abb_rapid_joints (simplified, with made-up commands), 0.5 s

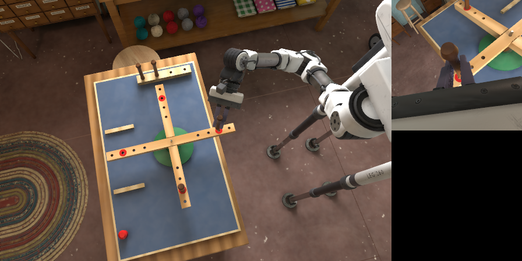R joints 103 57 -72 124 -71 82 -42, 608 -127 160, 40 71 -58, 87 -49 0, 13. Torso joints 637. Base. Camera 756 177 1062, -7 -31 -95, -97 22 0
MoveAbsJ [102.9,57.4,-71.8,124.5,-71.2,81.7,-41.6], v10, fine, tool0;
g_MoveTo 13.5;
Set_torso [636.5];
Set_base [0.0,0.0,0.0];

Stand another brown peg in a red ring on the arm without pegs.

MoveAbsJ [104.1,56.4,-73.0,125.3,-71.9,81.9,-42.1], v20, fine, tool0;
g_MoveTo 0.4;
